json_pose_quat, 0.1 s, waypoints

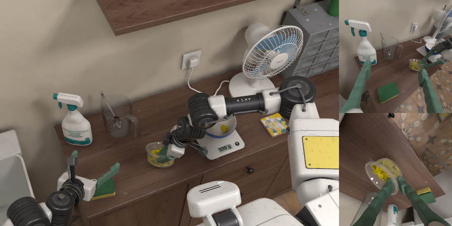R 594 -114 94, 24 24 -94, -83 55 -8, 9. L 583 128 237, 67 -58 -47, -66 -75 0, 124. Camera -59 254 1349, 52 -30 -80, -42 -91 7
{"right": {"position": [0.594, -0.114, 0.094], "rotation": [0.166, -0.474, 0.864, 0.046], "gripper": 0.009}, "left": {"position": [0.583, 0.128, 0.237], "rotation": [0.181, 0.802, -0.300, 0.483], "gripper": 0.124}}

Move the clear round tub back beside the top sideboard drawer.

{"right": {"position": [0.672, -0.165, 0.093], "rotation": [0.164, -0.494, 0.853, 0.048], "gripper": 0.007}, "left": {"rotation": [0.182, 0.802, -0.300, 0.484]}}
